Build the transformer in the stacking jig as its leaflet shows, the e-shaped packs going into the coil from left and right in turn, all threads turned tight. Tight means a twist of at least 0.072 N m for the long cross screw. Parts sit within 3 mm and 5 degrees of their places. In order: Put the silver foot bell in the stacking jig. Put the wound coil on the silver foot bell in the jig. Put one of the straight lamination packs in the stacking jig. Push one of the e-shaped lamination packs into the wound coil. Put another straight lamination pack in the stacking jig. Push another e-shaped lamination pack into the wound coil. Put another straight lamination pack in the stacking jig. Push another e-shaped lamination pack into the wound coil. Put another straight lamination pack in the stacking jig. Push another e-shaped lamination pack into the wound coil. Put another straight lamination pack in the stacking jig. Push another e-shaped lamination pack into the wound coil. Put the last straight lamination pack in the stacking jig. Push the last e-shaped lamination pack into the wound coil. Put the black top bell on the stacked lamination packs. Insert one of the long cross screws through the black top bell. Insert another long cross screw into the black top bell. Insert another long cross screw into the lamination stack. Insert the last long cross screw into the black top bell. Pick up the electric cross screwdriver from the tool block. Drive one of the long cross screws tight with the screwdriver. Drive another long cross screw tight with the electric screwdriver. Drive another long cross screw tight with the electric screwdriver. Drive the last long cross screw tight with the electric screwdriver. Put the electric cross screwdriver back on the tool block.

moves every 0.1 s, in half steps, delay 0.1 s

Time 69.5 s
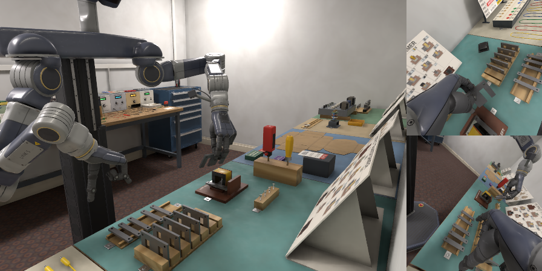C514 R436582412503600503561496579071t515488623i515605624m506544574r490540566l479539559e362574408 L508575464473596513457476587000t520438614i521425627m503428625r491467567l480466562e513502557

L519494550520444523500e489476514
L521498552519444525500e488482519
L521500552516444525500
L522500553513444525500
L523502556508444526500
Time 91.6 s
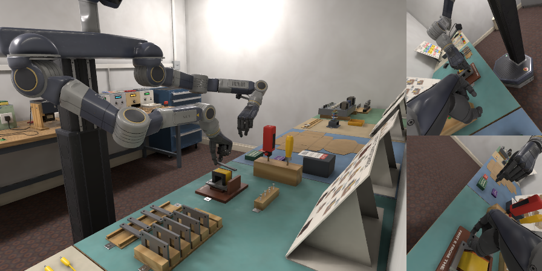C514 R514601505498599488564510576002t516534623i516558625m506545562r490543556l478542551e447545434 L547583554497600497562504579015t515474625i515433625m506456574r490460566l479461560e493525582

R495536486498510499500
R497530490
R498526493
R499516494500496500500
R503506492501494498500
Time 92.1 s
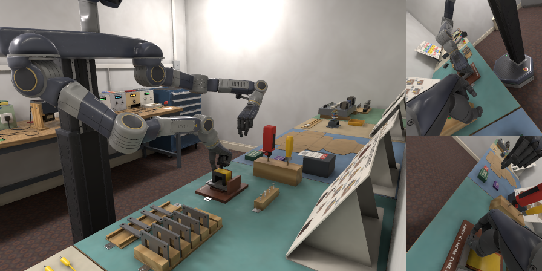C514 R514610503498599488568511572002t515534623i516559626m506545562r490543556l478542551e444549433 L547583554497600497562504579015t515474625i515433625m506456574r490460566l479461560e493525582

hold
hold
R500498497
Rt505530486
Rt504523491i504475489
Rt501508498i501491497
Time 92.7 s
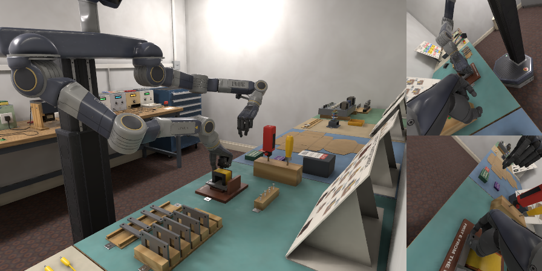C514 R514611502498599488567510574002t516534623i516559626m506545562r490543556l478542551e444550433 L547583554497600497562504579015t515474625i515433625m506456574r490460566l479461560e493525582

Rt499499500i500501500
Rt499498500i500502500
Rt500497500i500503500
Rt500497500i500503500
Rt500494500i499507500m500499505r500498504l501498503
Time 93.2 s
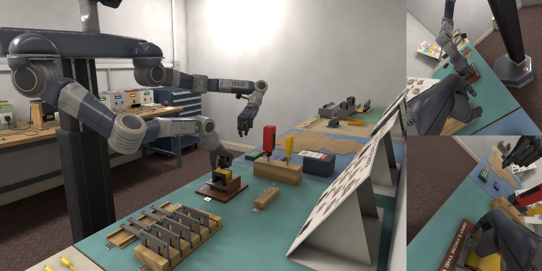C514 R515611502498599488567510574008t515531624i516562626m506545562r490543556l478542551e444550433 L547583554497600497562504579015t515474625i515433625m506456574r490460566l479461560e493525582

Rm500499504r500499503l500499503
Rt500497500m500498506r500498506l500499504
Ri500501500m500500507r500500504l500499502
R497496500r500500504l500500502
R494482505r500500502l501498503
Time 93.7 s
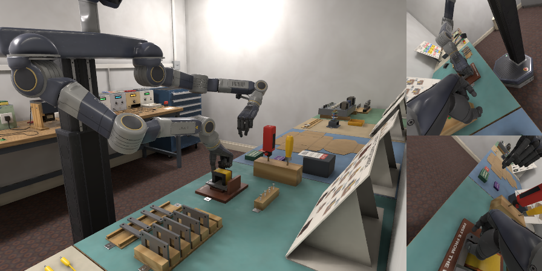C514 R515611502498599488567510574015t515526624i515568626m507543571r490541562l478540555e444550433 L547583554497600497562504579015t515474625i515433625m506456574r490460566l479461560e493525582

R490464510500498500500m500500502r500500502
R489442511500494500500r500500502l501499503
R488426509500490500500r500500502
R483424492500490500500r500499501e512470479
R478430476499494502500
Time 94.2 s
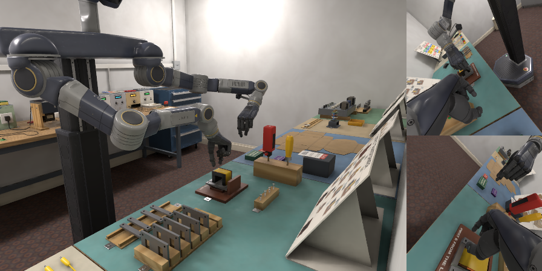C514 R513597504499599488563510577015t515526624i516568626m507543574r490541566l479539559e446546431 L547583554497600497562504579015t515474625i515433625m506456574r490460566l479461560e493525582

R476450472
R480470477
R487486487
hold
R497500500500498500500
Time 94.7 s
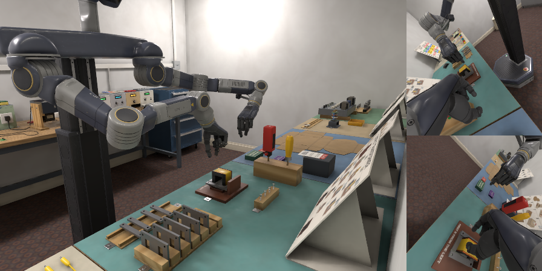C514 R508588498499599488562510578015t515526624i516568626m507543574r490540566l479539559e445543424 L547583554497600497562504579015t515474625i515433625m506456574r490460566l479461560e493525582

hold
hold
Rt500506501i504506500m499496501r500495499l502497500
Rt501518498i504509500m499500505
Rt502522495i504509500m499503508r500495500l501497501
Rt503524493i502510500m499503508r500497501l501498502
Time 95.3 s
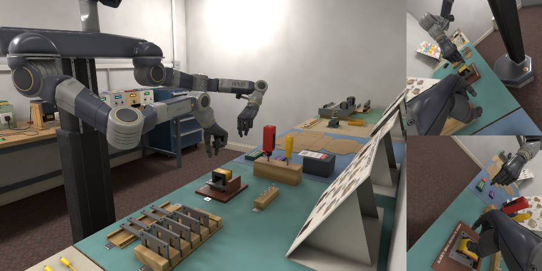C514 R509588498499599488561510579007t516537623i519575626m506542577r490536566l480536559e445543424 L547583554497600497562504579015t515474625i515433625m506456574r490460566l479461560e493525582

Ri502510500m500504508l501498503
Rm500504508r500499501
Rm500505508l501500501
Rm500505508
Rm500506508
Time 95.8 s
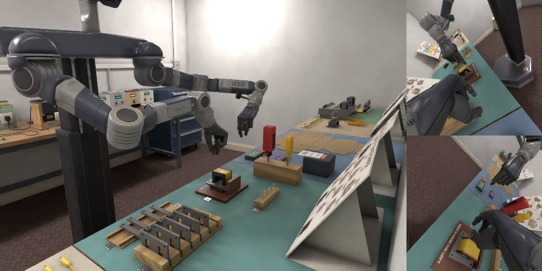C514 R509588498499599488561510579000t518556617i522586626m505549591r491533568l480534562e445543424 L547583554497600497562504579015t515474625i515433625m506456574r490460566l479461560e493525582

Rm499507507
Rm499507507
Rm500508507
R495498496m500508506
R487498475504500498500m500509506
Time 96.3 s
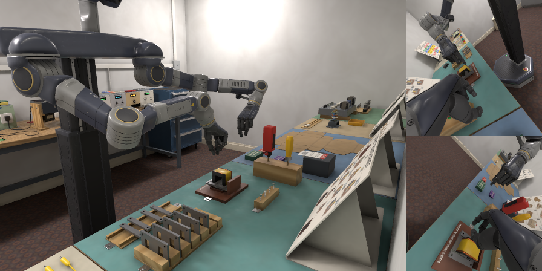C514 R509588498499599488561510579002t518556617i522586626m504560603r491533568l480534562e445543423 L547583554497600497562504579015t515474625i515433625m506456574r490460566l479461560e493525582

R476498449506500495500m500509505
R467500421511500493500m500507505e449532425
R461500404513500493500m500505504
R457498393513500493500m500503504
R455498392513500493500m500503504
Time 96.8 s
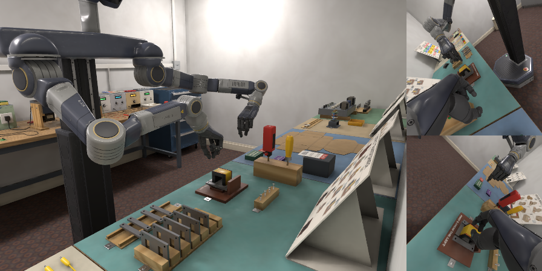C514 R503588483504600495561502579007t518556617i522586626m505571611r491533568l480534562e434551408 L547583554497600497562504579015t515474625i515433625m506456574r490460566l479461560e493525582

R455500392513498493500m500503503e399536441
R453500390513498493500m500503503e397532453
R455500389513500493500m500503503e399530467
R455500389513500493500m500502503e402528480
R455500389513498493500m500503503e409522490
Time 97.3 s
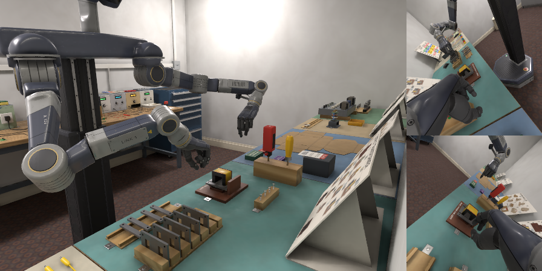C514 R491588454512599508561486578010t518556617i522586626m504576616r491533568l480534562e406561394 L547583554497600497562504579015t515474625i515433625m506456574r490460566l479461560e493525582

R455502389513498493500m500503503e421518497
R456502390513498493500m500503503e432514500
R456500390513498493500m500503503e443508501
R455500389513500493500m500503503e454502500
R456502387513500493500m500504502e464498497
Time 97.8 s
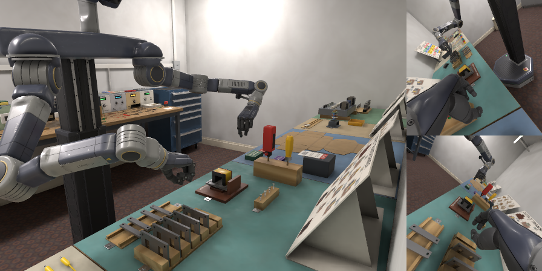C514 R479587421520595523558470576013t518556617i522586626m504581622r491533568l480534562e381567393 L547583554497600497562504579015t515474625i515433625m506456574r490460566l479461560e493525582

R455506389513498493500m500504502e476492492
R457512393512498494500m500504502e487488487
R461530404509500495500e494488488
R467548421505500496500
R476546446
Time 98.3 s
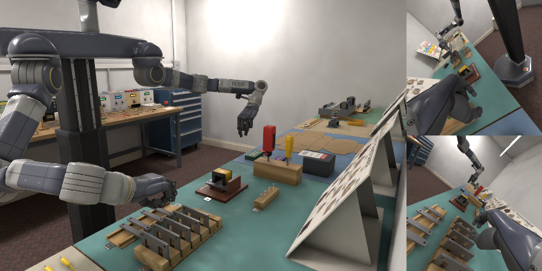C514 R469591396526591533555458572015t518556617i522586626m504587625r491533568l480534562e377565391 L547583554497600497562504579015t515474625i515433625m506456574r490460566l479461560e493525582

R485534468
R492520484499500502500
R498508493
R498502499
hold
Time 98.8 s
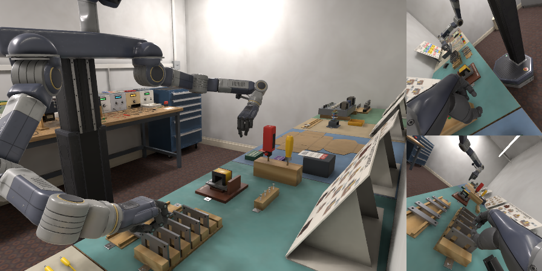C514 R466599387526590534555457572016t518556617i522586626m504587625r491533568l480534562e378564391 L547583554497600497562504579015t515474625i515433625m506456574r490460566l479461560e493525582

hold
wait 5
R495514504
R491530505500498500500
R492538504
R496538502
